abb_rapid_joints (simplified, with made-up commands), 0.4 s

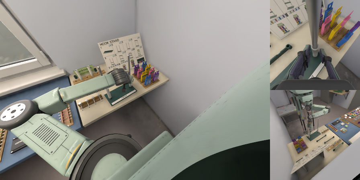R joints -39 91 90 133 125 63 122, 653 -281 111, 48 -48 -73, -72 -70 -1, 30. Torso joints 620. Base. Camera 219 -42 594, 53 -35 -77, -56 -83 0
MoveAbsJ [-38.9,91.0,90.0,133.5,124.8,63.2,122.4], v10, fine, tool0;
g_MoveTo 29.9;
Set_torso [619.8];
Set_base [0.0,0.0,0.0];

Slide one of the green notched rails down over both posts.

MoveAbsJ [-40.9,94.9,81.1,136.3,114.4,72.9,110.0], v150, fine, tool0;
g_MoveTo 29.8;
